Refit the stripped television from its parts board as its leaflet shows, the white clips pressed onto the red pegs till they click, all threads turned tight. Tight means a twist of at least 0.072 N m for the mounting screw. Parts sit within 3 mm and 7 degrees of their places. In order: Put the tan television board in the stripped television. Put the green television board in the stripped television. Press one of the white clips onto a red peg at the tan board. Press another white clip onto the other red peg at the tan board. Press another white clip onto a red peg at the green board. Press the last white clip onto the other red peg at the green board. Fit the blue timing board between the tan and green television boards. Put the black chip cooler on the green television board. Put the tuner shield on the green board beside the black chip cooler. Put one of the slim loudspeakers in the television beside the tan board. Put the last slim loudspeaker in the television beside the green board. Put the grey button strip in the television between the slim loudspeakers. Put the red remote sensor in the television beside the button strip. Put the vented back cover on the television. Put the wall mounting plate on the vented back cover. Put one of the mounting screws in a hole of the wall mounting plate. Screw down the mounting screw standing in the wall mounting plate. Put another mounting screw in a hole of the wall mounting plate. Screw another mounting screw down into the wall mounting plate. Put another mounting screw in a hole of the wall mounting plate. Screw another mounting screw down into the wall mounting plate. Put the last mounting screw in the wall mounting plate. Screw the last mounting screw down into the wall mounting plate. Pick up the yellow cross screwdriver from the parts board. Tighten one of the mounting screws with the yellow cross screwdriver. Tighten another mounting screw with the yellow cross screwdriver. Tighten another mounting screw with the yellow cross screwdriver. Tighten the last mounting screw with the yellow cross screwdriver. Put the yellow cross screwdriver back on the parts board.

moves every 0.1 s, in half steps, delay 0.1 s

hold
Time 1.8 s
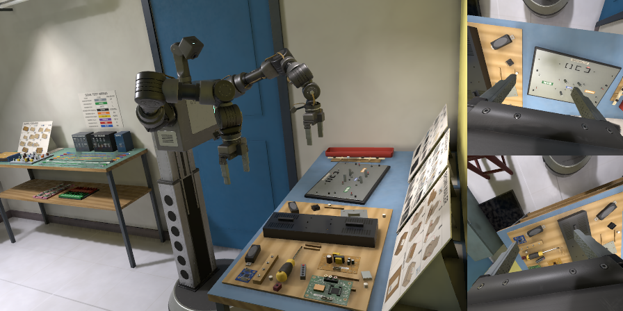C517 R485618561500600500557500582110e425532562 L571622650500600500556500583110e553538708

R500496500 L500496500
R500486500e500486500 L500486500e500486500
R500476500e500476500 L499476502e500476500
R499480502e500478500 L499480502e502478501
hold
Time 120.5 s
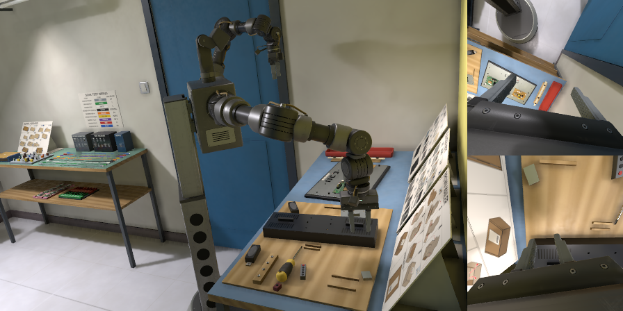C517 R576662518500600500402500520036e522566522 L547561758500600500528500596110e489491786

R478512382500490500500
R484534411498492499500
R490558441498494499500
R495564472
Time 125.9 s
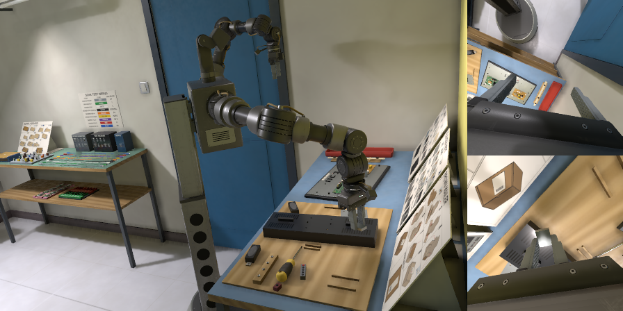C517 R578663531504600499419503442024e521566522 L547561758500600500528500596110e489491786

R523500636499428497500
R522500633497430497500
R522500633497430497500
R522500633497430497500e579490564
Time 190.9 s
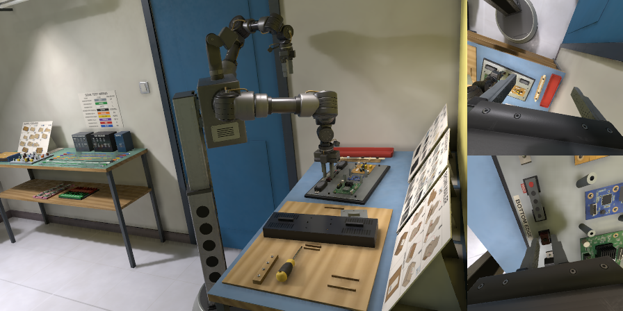C517 R587675674500600500582500443024e578577621 L564561765500600500537500593110e509491798

R496434422500496500500
R494470391499496502505
R494494371499496502500
R497498368500496500506
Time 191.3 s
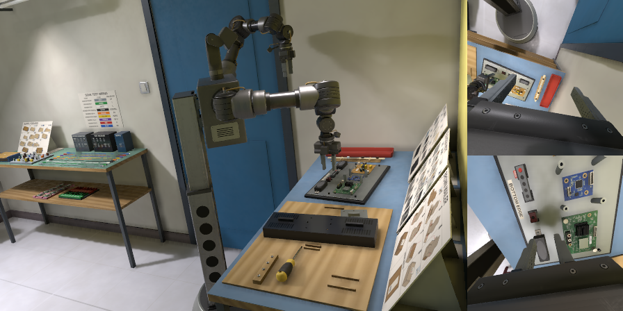C517 R586662660500600500584500445036e577567606 L563561765500600500537500593110e509491798

R494500371500494500500
R493500373499494502505
R493500373499496502500e450490392
R493500373500496500505e443486398
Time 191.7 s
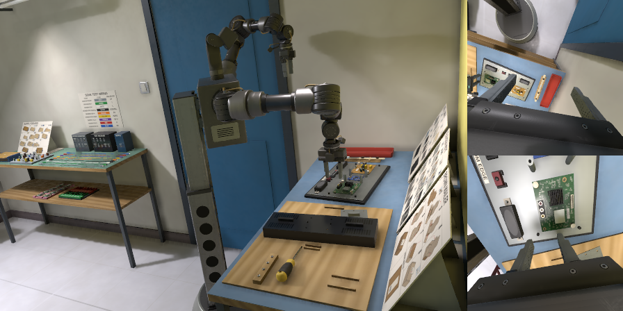C517 R585662633500600500586500448047e569565581 L564561765500600500537500593110e509491798

R496500372500494500500
R494500371500494500505
R493500373500496500500
R495500374498496499506
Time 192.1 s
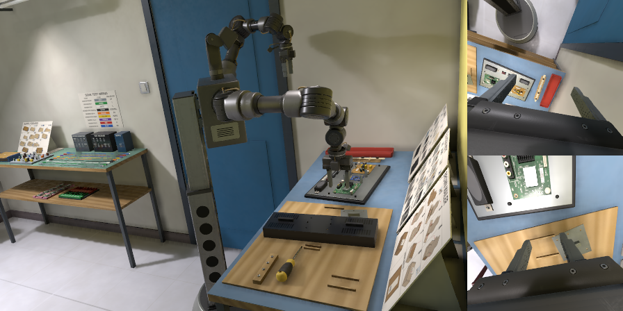C517 R583662607500600501588500452057e556563561 L564561765500600500537500593110e509491798

R495500374498496499500
R494500376500496500505e433492443
R493500373500496500500e437494454
R495500374498494499505
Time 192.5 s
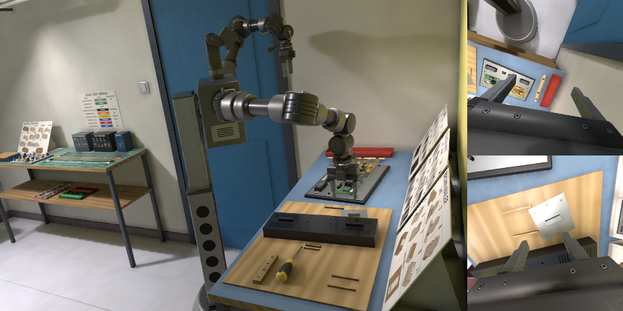C517 R582662580500600500589500454068e541563546 L563561765500600500537500593110e509491798

R493502378498494499500
R495504385
R498514419500498500500
R499520452e490518493
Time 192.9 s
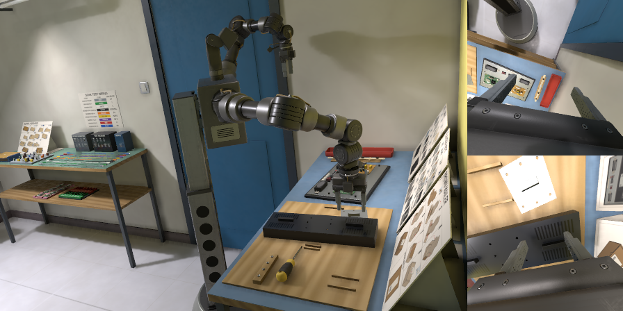C517 R580663555500600500590500457073e530563538 L563561765500600500537500593110e509491798

R500516478497498501500
R499508491
hold
hold
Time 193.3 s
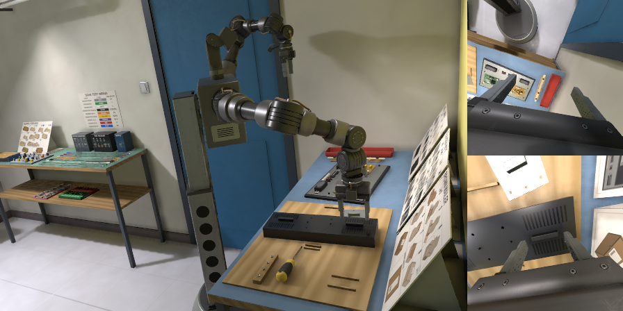C517 R580666548500600500591500459073e529566538 L564561765500600500537500593110e509491798

hold
hold
hold
hold
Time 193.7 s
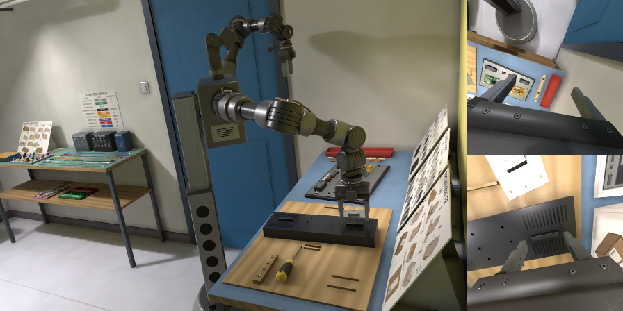C517 R580666548500600500591500458073e529566538 L563561765500600500537500593110e509491798

hold
R499516502500500500497
R499532502
R499538502
R500530500501500498500
